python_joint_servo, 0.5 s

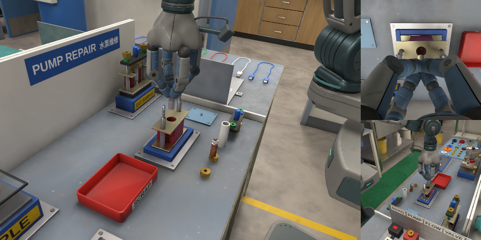R joints 3 -50 18 93 1 69 -11, 497 277 154, 0 -1 -100, 54 84 -1, 0, tips 0 -8 158, 9 0 158, 0 10 158, -10 0 157. Torso joints 536. Camera 187 699 408, 47 -70 -54, -80 -60 7
arm.servo_j([0.055, -0.872, 0.317, 1.626, 0.010, 1.208, -0.190])
arm.gripper.move(0.000)
arm.move_thumb(0.000, -0.008, 0.158)
arm.move_index(0.009, 0.000, 0.158)
arm.move_middle(0.000, 0.010, 0.158)
arm.move_ring(-0.010, 0.000, 0.157)
torso.move(0.536)

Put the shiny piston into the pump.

arm.servo_j([0.067, -0.884, 0.336, 1.669, 0.003, 1.141, -0.184])
arm.move_thumb(0.000, 0.008, 0.149)
arm.move_index(-0.013, 0.000, 0.143)
arm.move_middle(0.000, -0.014, 0.142)
arm.move_ring(0.013, 0.000, 0.144)
